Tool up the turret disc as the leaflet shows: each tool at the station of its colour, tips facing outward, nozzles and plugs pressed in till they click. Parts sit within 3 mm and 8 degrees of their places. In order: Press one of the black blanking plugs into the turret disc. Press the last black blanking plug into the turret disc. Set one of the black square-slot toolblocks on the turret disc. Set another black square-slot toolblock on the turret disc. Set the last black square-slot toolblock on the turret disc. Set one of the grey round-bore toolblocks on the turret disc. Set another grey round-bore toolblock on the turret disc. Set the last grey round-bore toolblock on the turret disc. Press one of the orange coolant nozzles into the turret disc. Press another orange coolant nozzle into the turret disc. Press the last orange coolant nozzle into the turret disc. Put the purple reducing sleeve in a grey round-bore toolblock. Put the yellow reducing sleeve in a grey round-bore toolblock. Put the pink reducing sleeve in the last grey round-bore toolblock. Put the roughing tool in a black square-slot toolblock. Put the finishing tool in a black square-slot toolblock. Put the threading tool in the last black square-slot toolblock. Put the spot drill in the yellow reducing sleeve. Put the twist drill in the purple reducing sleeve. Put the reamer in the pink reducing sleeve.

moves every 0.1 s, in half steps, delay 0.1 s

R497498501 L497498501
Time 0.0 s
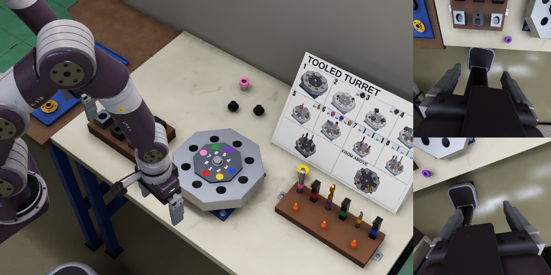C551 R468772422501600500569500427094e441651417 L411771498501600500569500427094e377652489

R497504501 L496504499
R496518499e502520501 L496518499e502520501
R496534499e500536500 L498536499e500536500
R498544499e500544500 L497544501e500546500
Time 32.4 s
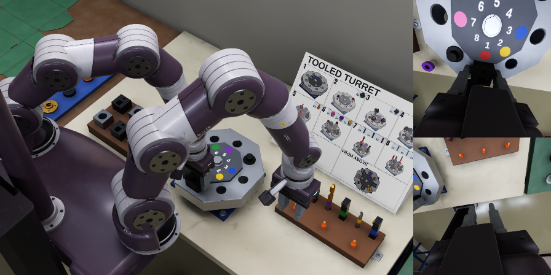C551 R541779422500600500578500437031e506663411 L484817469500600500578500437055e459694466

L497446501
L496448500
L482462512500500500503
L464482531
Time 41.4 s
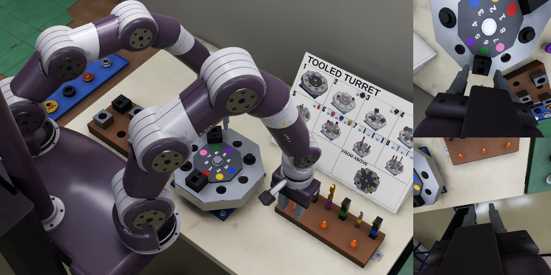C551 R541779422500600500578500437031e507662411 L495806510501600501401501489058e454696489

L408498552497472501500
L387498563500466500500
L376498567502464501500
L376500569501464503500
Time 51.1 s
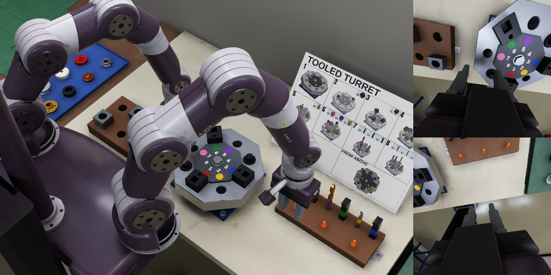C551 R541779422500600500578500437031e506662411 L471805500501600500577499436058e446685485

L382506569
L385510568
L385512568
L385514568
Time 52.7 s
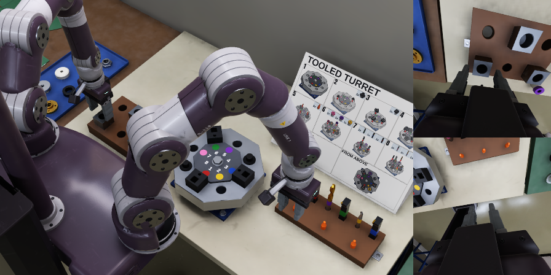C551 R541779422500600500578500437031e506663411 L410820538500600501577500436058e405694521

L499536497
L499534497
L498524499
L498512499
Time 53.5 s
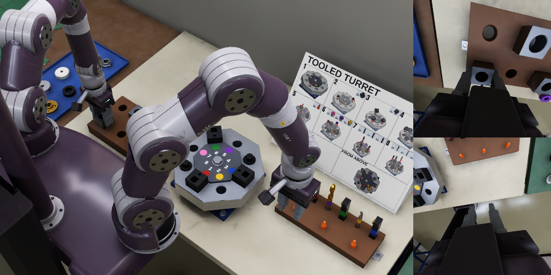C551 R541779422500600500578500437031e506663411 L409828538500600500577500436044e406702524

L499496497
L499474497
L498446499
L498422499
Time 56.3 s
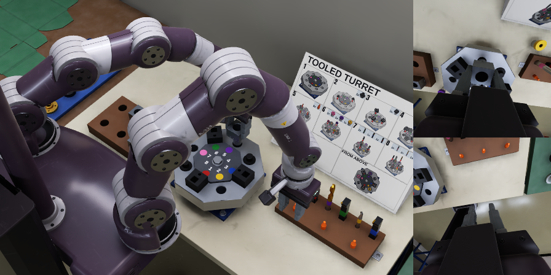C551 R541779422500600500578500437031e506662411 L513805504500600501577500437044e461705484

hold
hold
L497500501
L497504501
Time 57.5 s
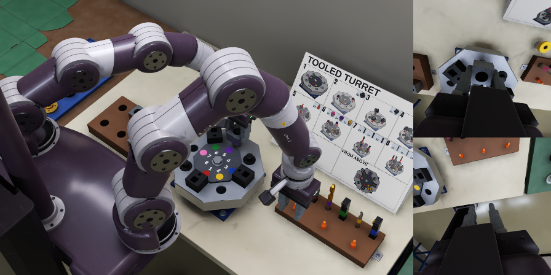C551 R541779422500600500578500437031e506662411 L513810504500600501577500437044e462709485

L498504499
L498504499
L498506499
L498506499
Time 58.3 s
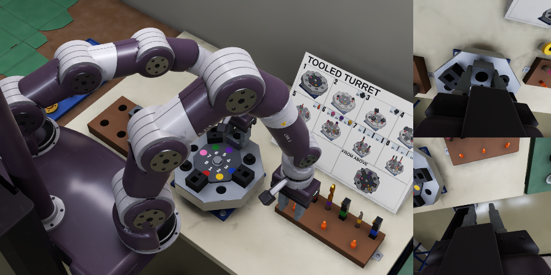C551 R541779422500600500578500437031e506662411 L513815504500600501577500437044e462713485

L498504499
hold
hold
hold
L498496499
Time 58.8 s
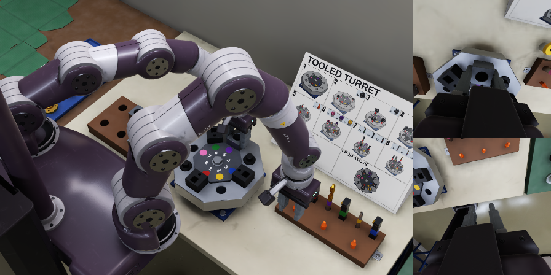C551 R541779422500600500578500437031e506662411 L513816504500600500577500437044e463714485

hold
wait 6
L498496499500500500511
hold
L496476499
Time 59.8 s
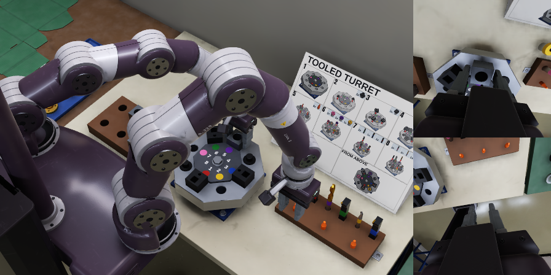C551 R541779422500600500578500437031e506662411 L513816504500600501577500437055e463714485

L496452500
L496444500
L486456503500500500503
L464472516
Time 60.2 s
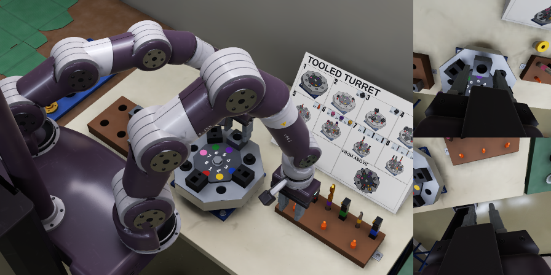C551 R541779422500600500578500437031e506662411 L513807504500600501577500437058e461707485

L437490529
L408496543
L384496553
L374498557
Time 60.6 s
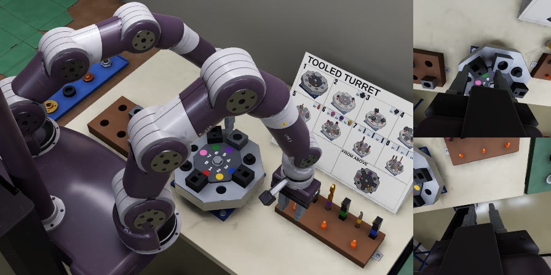C551 R541779422500600500578500437031e506662411 L497805512501600501577500437058e456698489

L372500557
L371506559
L373510559
L375518560
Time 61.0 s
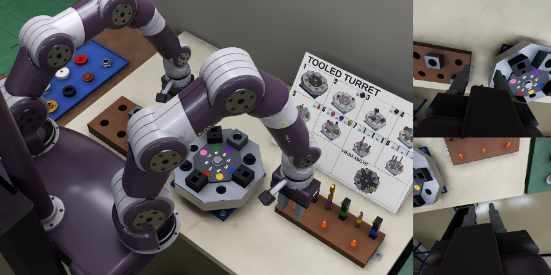C551 R541779422500600500578500437031e506663411 L470806525501600500577500437058e442690499

L376526558
L382536554
L395544549
L424548534
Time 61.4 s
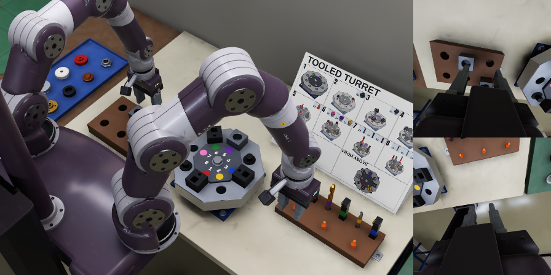C551 R541779422500600500578500437031e506663411 L445812537501600500577499437058e429691511

L458544520
L482526508
L494508500
hold
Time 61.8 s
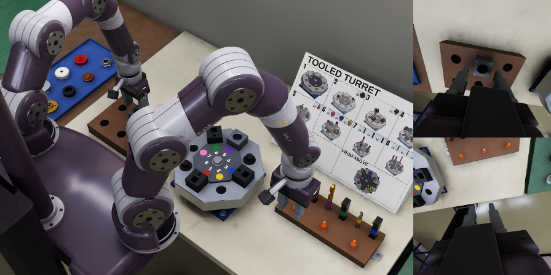C551 R541779422500600500578500437031e506663411 L437820541500600500577500436058e423698517

hold
L500518500
L503536499
L501536498
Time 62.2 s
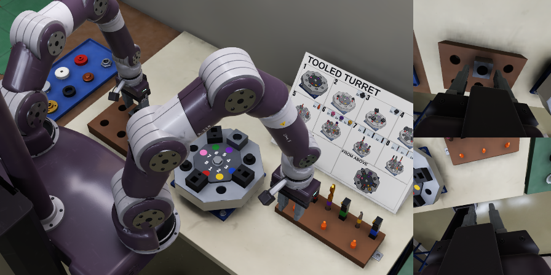C551 R541779422500600500578500437031e506662411 L437823541500600501577501437058e424699518

L498524499
L498512499
L498504499501500498474
hold
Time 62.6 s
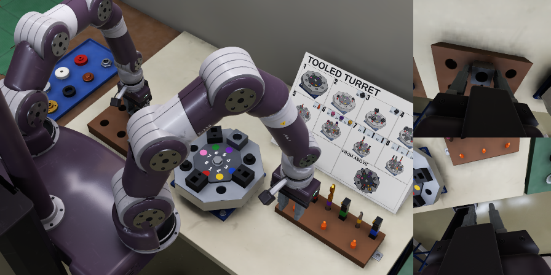C551 R541779422500600500578500437031e506662411 L437828541500600501577500437058e425705519

hold
hold
L499496497
L499474497
L500444500
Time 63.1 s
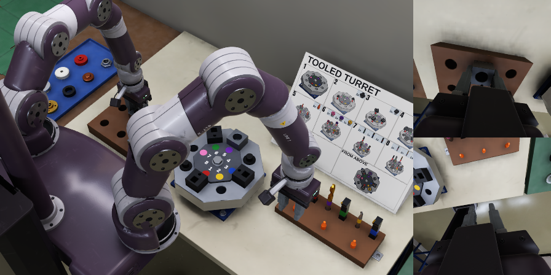C551 R541779422500600500578500437031e506663411 L437828541500600501577500436044e424705519

L500420500
L499410497
L500424496
L507444492
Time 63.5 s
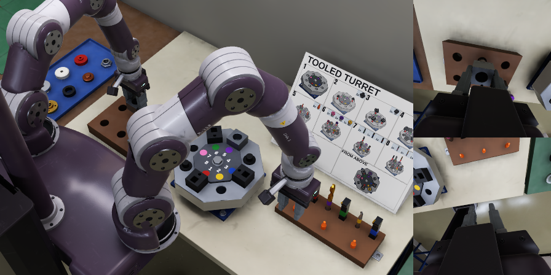C551 R541779422500600500578500437031e506662411 L437813541501600501577500437044e422692515

L529464475
L553478452
L576486429
L592492414
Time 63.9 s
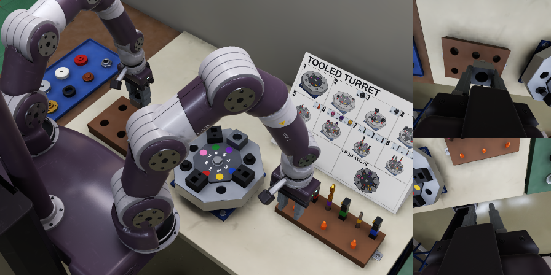C551 R541779422500600500578500437031e506663411 L443805535500600501577500437044e425685509

L600496406
L600496406
L597496412
L590496420
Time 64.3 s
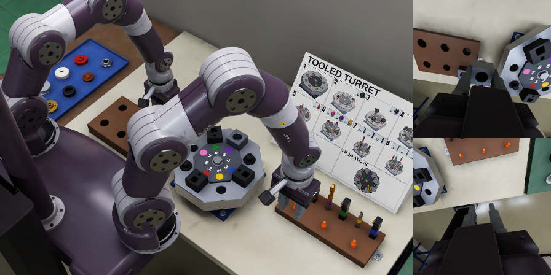C551 R541779422500600500578500437031e506662411 L464805516500600501577501437044e439685496

L569496435
L546496454
L524496477
L507496492
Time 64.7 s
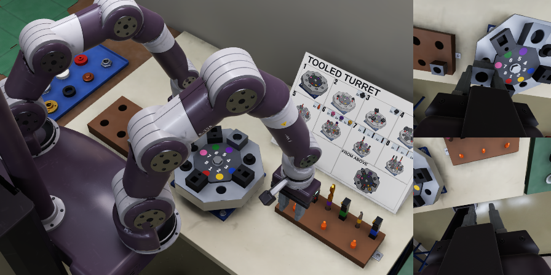C551 R541779422500600500578500437031e506662411 L480805502500600501577500437044e448687486

L498496499
hold
hold
L500500500
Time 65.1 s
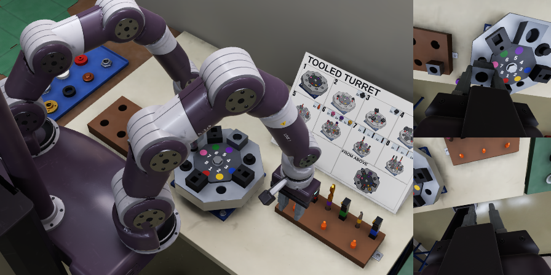C551 R541779422500600500578500437031e506662411 L481805501501600500577500437044e449687486

L499504502500498500500
L497506501
L497506501
L497508501
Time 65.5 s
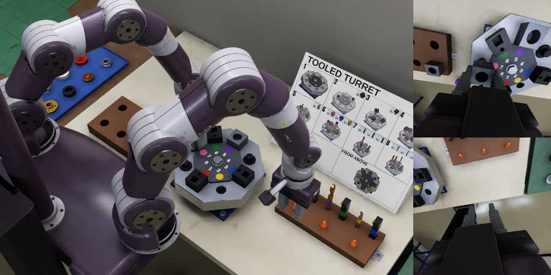C551 R541779422500600500578500437031e506662411 L481807501500600500578500437044e449689486

L498506499
L496506499
L498508499
L498508499
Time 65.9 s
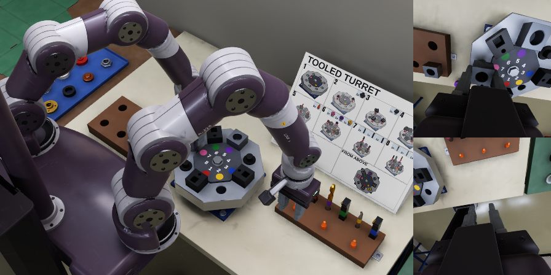C551 R541779422500600500578500437031e506662411 L481809501500600500578500437044e450691486

L498506499
L498506499
L498506499
L498506499
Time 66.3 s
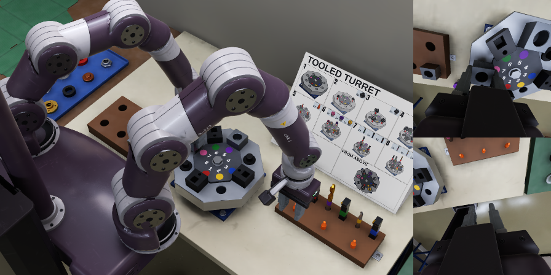C551 R541779422500600500578500437031e506662411 L481812501500600500578500437044e451693487

L498506499
L498506499
L498506499
L498506499
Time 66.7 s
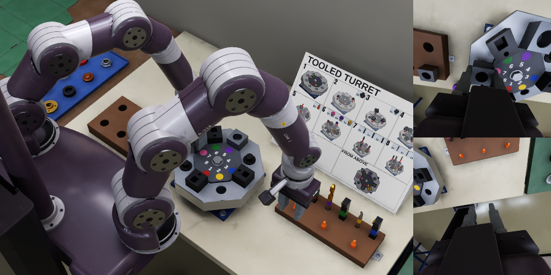C551 R541779422500600500578500437031e506662411 L481814501500600500578500437044e452695487

L498508499
L498506499
hold
hold
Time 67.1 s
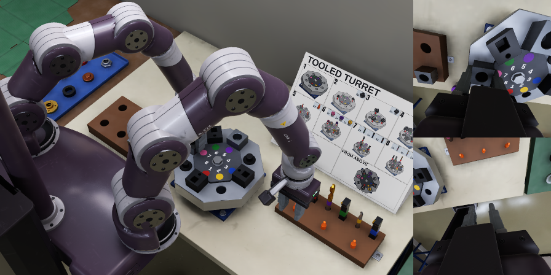C551 R541779422500600500578500437031e506662411 L481816501500600500578500437044e452697487

L498500499500500500511
R502496501500500500497 L498496499
R523490503 L496476499
R551488507 L496454499
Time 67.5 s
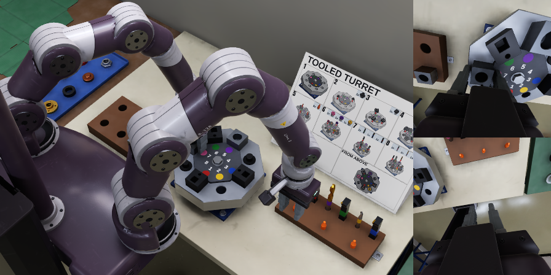C551 R542779422500600500578500437028e506663411 L481816501500600500578500437055e452697487

R585502514 L498446499
R611524518501500498500 L493450502500500500503
R617554521 L474470507
R610578520 L451488515
